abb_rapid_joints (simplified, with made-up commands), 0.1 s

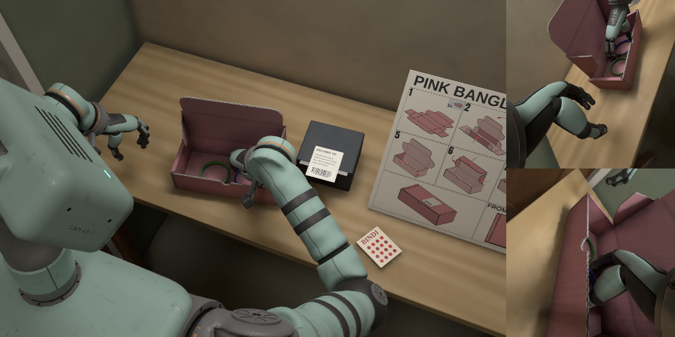R joints 44 29 -38 105 68 -84 11, 493 -34 797, 16 -7 -99, 39 92 0, 60, tips 12 0 106, 17 73 106, 3 73 105. L joints 28 38 -10 135 88 -127 67, 417 191 882, -8 3 -100, -90 43 8, 40, tips 13 -13 104, 18 -66 105, 4 -66 105. Torso joints 201. Base. Camera -44 -327 1743, 49 26 -83, 40 -92 -5
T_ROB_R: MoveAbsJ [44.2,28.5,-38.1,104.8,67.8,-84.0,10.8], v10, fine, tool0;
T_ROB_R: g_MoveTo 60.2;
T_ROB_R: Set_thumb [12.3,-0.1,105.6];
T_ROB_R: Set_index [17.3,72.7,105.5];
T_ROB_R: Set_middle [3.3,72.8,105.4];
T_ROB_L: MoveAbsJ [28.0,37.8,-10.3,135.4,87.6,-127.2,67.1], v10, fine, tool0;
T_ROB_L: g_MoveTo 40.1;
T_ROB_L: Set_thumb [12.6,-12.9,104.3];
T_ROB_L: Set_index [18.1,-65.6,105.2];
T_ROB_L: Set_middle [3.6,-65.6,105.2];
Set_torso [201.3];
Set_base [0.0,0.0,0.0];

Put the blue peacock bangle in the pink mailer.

T_ROB_R: MoveAbsJ [44.3,28.6,-38.1,104.8,67.9,-84.0,10.7], v10, fine, tool0;
T_ROB_R: g_MoveTo 46.1;
T_ROB_R: Set_thumb [12.4,3.0,106.1];
T_ROB_R: Set_index [17.3,70.2,105.5];
T_ROB_R: Set_middle [3.3,71.8,105.4];
T_ROB_L: g_MoveTo 39.9;
T_ROB_L: Set_thumb [12.5,-12.5,104.2];
T_ROB_L: Set_index [18.1,-65.5,105.2];
Set_base [0.2,-0.1,0.0];
